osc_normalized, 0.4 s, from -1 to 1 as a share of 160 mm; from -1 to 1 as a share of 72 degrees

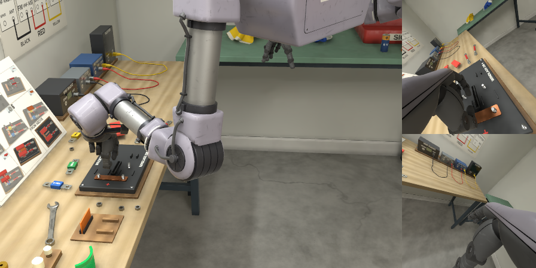R 406 -471 165, 0 0 -100, 100 0 0, 96, tips 15 -12 123, 26 105 124, 5 106 125, -16 106 122, -40 102 103. L 402 252 59, -1 0 -100, -74 67 1, 10, tips 16 -29 109, 22 -64 110, 5 -44 74, -11 -40 66, -27 -38 60. Base. Camera -573 815 704, 65 -60 -46, -69 -73 -3

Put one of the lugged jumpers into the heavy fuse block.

[0.000, 0.000, 0.000, 0.000, 0.000, 0.000, -1.00, 0.000, 0.000, 0.000, 0.000, 0.000, 0.000, 0.000, 0.000, 0.000, 0.000, 0.000, 0.000, 0.000, 0.000, 0.000, -0.002, -0.003, -0.001, 0.000, 0.000, 0.000, 0.78, 0.000, 0.000, 0.000, 0.000, 0.000, 0.000, 0.000, 0.000, 0.000, 0.000, 0.000, 0.000, 0.000, 0.000, 0.000, 0.226, -0.245, -0.142]
